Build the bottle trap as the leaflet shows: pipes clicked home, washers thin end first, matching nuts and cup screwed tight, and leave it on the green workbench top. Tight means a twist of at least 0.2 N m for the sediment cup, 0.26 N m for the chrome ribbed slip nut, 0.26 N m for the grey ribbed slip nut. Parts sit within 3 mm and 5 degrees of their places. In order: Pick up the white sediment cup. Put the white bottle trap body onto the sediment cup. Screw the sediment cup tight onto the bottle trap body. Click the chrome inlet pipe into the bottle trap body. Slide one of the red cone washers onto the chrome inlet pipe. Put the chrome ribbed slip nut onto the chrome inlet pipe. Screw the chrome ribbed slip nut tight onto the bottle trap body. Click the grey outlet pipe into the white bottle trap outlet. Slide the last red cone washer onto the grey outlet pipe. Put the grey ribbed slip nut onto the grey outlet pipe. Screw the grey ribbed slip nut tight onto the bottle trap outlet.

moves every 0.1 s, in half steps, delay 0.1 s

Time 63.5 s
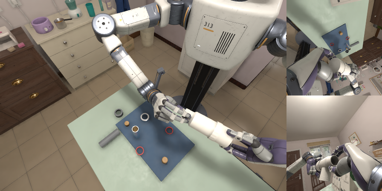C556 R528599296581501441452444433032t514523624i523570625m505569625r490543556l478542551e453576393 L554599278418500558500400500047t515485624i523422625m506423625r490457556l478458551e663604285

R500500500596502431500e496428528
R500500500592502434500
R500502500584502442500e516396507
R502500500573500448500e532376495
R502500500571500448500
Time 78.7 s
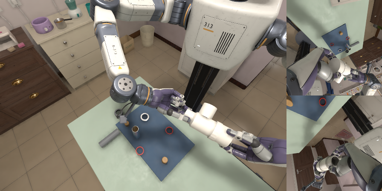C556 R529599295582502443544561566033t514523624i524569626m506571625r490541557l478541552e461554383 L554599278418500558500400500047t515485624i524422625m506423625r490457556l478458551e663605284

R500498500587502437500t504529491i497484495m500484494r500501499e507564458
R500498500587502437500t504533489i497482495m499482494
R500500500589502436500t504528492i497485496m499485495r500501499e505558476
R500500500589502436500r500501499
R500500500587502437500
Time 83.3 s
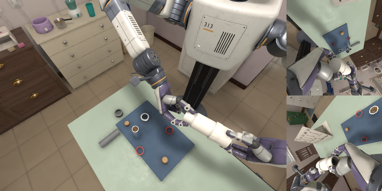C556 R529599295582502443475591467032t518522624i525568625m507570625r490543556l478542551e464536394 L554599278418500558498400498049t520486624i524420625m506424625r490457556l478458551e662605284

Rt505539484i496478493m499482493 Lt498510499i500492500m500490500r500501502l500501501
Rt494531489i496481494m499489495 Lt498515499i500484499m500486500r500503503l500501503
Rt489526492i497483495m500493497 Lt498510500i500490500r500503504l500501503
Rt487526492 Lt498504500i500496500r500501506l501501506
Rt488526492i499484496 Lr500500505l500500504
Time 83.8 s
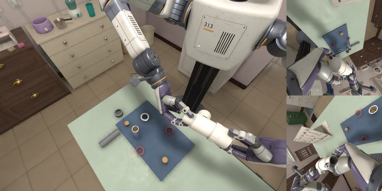C556 R529600295582502443476592468030t529523624i522569625m505566624r490543556l478542551e464536394 L554599278418500558499400499078t516500624i524406625m506409625r490460560l478460554e662605284

Lr500501503l500500503
Rt494527492m501488496 Li500501500r500500502l500500502
Lr500500502
Re493510504
hold
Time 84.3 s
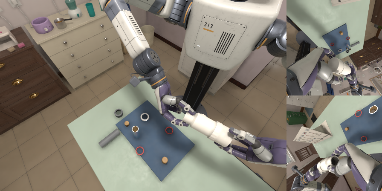C556 R529599295582502443476592468033t517522625i523569626m506570625r490543556l478542551e464536394 L554599278418500558499400499076t515499624i524408625m506408625r490460565l478460558e662605284

Re489518504 Ll501501501
Rt501528491i499486496m500486495
Re487522505
Re485524505
Re485528505
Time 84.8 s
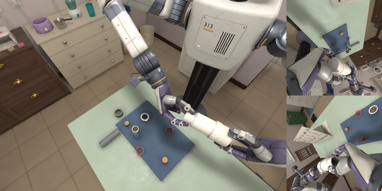C556 R530599295582502443476592468033t516522624i523568626m506570625r490543556l478542551e462540395 L554599278418500558499400499076t515499624i524408625m506408625r490460566l479461560e662605284

Re485530505
Re481538508
Re479546508
Re477554509
Re477560509
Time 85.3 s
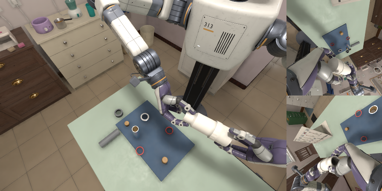C556 R530600295582502443476592468033t515522624i524568626m506570625r490543556l478542551e458548397 L554600278418500558499400499076t515499624i524408625m506408625r490460566l479461560e662605284

Re477568509
Re481574506
Re483582506
Re488584502
Rt500528491e492584502
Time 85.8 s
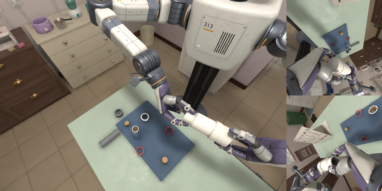C556 R529599295582502443476592468033t515522624i524568626m506570625r490543556l478542551e452569399 L554599278418500558499400499076t515499624i524408625m506408625r490460566l479461560e662605284

Re498580500 Le502496500
Re502576498
R502500500e505582497
Re511584494
Re515580493
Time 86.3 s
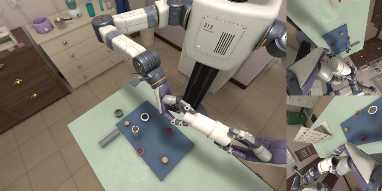C556 R529600295582502443476592468033t513522624i524568626m506571625r490543556l478542551e452585399 L554600278418500558499400499076t515499624i524408625m506408625r490460566l479461560e662605284

Rt504529491m500484494e521584492
R500500500498500500500e524578489 L502500500
R495500503498498511500t505531490i498485496m499483494e515542493 L516500488
R493500504497496523500 L534500477
R505496493494494540500 L555498462
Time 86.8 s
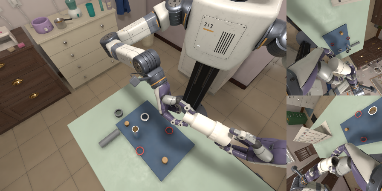C556 R528600295582506444472590468033t513522624i524568626m507571625r490543556l478542551e456602396 L556599277418500558499400499076t515499624i524408625m506408625r490460566l479461560e665603285

R525498481493490557500i498485495 L566498453494502501500
R538498467492486571500t504533489i498484495m500482494 L551490459472512504500
R543500462492482577500t505536486i497482494m500481492 L525486474454522506500
R540500465493478573500t505539485i497481494m499479492 L506488489464520503500
R535500470495476564500 L500494498484510501500
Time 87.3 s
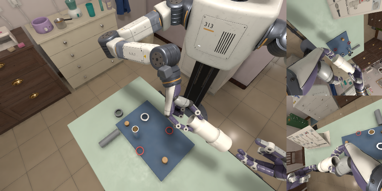C556 R535601289574546451434561456032t514522624i524568626m507571625r490543556l478542551e462588377 L567598268424511564502402519076t515499624i524408625m506408625r490460566l479461560e668600286

R532500475497478554500e534440440 L498498502496502501500
R526500478498482541500
R519500484500488529500t504532489i498485495m501483494
R511500492500492518500t504528491i498487496m501485495
R505500497500496510500
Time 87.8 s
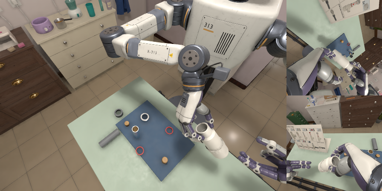C556 R541602284558571461424532444032t514522624i524567626m506571625r490543556l478542551e469578366 L567598268425513565503403523076t515499624i524408625m506408625r490460566l479461560e667600285

R502500500499498504500e507508492 L498498500496502501500e500498500
R502498500e505514495 L494492501472512504500e491496494
L488482502446526507500
R500500500500500500500 L484478503430534509500
R498500500 L483476506428534509500
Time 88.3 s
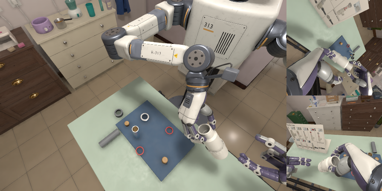C556 R542602283556573462423529443032t515522624i524568626m506571625r490543556l478542551e469579365 L566596269433527569511411545076t515499624i524408625m506408625r490460566l479461560e665599284

L483476508428534509500
L485474507426534509500
L485476507428534509500
L486478509429534511500
L486478511429534511500
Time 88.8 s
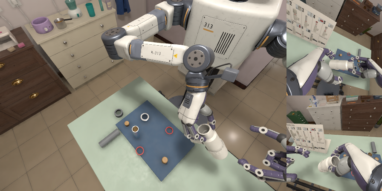C556 R542603284556573462423529443032t515522624i524568626m506571625r490543556l478542551e469579365 L563591270449564557536455582076t515499624i524408625m506408625r490460566l479461560e662597282

L486482511432532508500
Rt502528491 L481502514444526508500
L474526520460520506500
L470544523480510504500
L472548520
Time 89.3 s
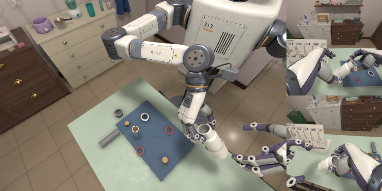C556 R542602284556573462423529443032t515522624i524568626m506571625r490543555l478542551e469579365 L559592272455583533556497583076t515499624i524408625m506408625r490460566l479461560e663598283

L479540515500500500500
L488526511
L493514506
L496508503
hold
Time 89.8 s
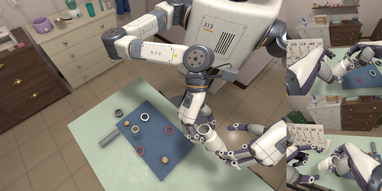C556 R542603284556573462423529443032t515522624i524568626m506571625r490543556l478542551e469579365 L554600275455584532557500582076t515499624i524408625m506408625r490460566l479461560e662602283

hold
L500500500
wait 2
L495514503509500504500
L489528506516502507500
L482540514516502507500
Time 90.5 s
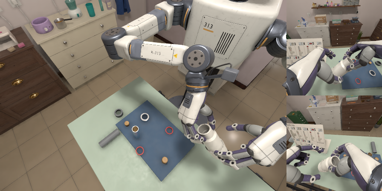C556 R542603284556573462423529443032t515522624i524568626m506571625r490543556l478542551e469579365 L553602276454582535557498582076t515499624i524408625m506408625r490460566l479461560e663604284

L479542519509502504500
L479538519504500501500
L484526513
L491514508
hold
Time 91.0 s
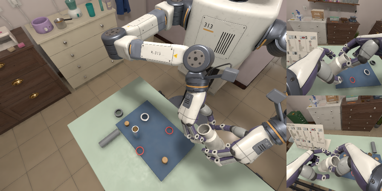C556 R542603284556573462423529443032t515522624i524568626m506571625r490543556l478542551e469579365 L548611280452578540558494581076t515499624i524408625m506408625r490460566l479461560e661609285

hold
Lt500492500i500506500m500506500
Lt500486500i500512500m500512500
Lt500486500i500512500m500512500
Lt500488500i500512500m500512500
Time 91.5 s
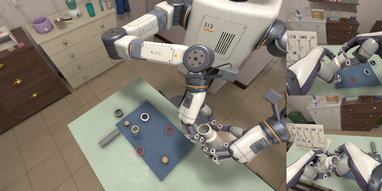C556 R542603284556573462423529443032t515522624i524568626m506571625r490543556l478542551e469579365 L548611280452578540558494581054t515488624i524418625m506418625r490460566l479461560e661609285

Lt500490500i500512500m500512500
Lt500503500i500512500m500509500
Lt500494499i500502499m500502499
Lt501476496i499508498m500507497r500499498l500500498
Rt502532489i498485495m500484494 Lt502460489i498513496m500513494r500500497
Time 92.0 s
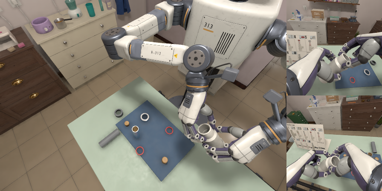C556 R542603284556573462424529443032t515522624i524568626m506571625r490543555l478542551e469579365 L548611280452578540558494581046t516485624i524424625m506423625r490460565l479461559e661609285

Rt501528491i498487496m500486495 Lt503460488i498518496m500517494l501500497
Lt503460487i498521495m499521493r500500497
Li498522495r500500497l501499497
Lr500500497
Lt504460487i498521495r500500497l500500498
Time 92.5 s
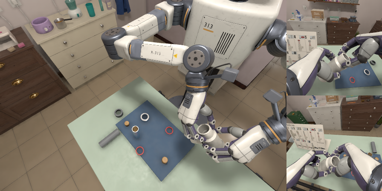C556 R542603283556573462423529443032t514522624i524568625m506571625r490543556l478542551e469579365 L548611280452578540558494581044t515483624i523424625m506424625r490460560l479460555e661609285

Lr500500497l500500498
hold
Rt501515497i499493498m500492498
Rt501500500i500499500m500499500 Lm500520494r499499498l500499498
Rt500498500i500502500m500502500
Rt500496500i500504500m500504500
Rt500491500i500512500m500510500r500499502l500499501 Lt504460486r500498499l500499499
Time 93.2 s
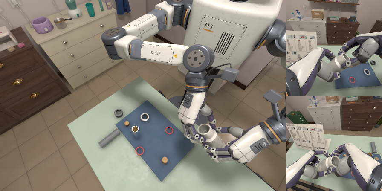C556 R542603283556573462423529443037t514519624i524570626m506573626r490543555l478542551e469579365 L548611280452578540558494581044t515484624i523424625m506424625r490459557l479459551e661609285

Rt501489500i500515500m500513500r500498506l501497503
Rt501492500i500511500m500508500r500499504l501498505
Rt501497500i500504500r500497504
Rr500499505l500500502
Rt500501500l500500503
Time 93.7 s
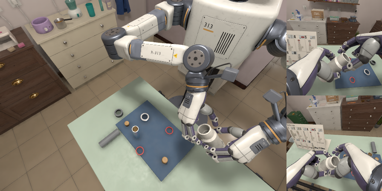C556 R542602284556573462423529443060t515509624i524584626m506584626r490540561l479539555e469579365 L548611280452578540558494581044t515483624i523424625m506423625r490458556l478459551e661609285

R495492503t500501500
R486480509r500500502l500500503
R472464520r500500501
R456450532500498502500
R436460536499488513500t500503500i499499500m500498500
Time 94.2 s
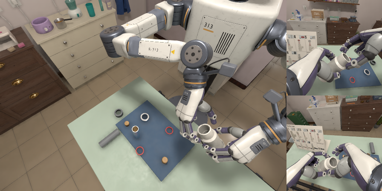C556 R538598286556573462423529443059t515510624i524583626m506584626r490540566l478539559e466576370 L548611280452578540558494581044t515483624i523424625m506423625r490458556l478459551e661609285

R420498535496472529500t501511499i499495499m500495499r500501498l501500499
R409536531495458544500t500505500i500498500m500497500r500501500l501500500e452504582
R406560528496452550500t501512499i500494500m500493499r500501498l501500499e455512585
R407570526496448550500t500495500i500501500m500501500r500500501l500500501e462514584
R411574525500444547500
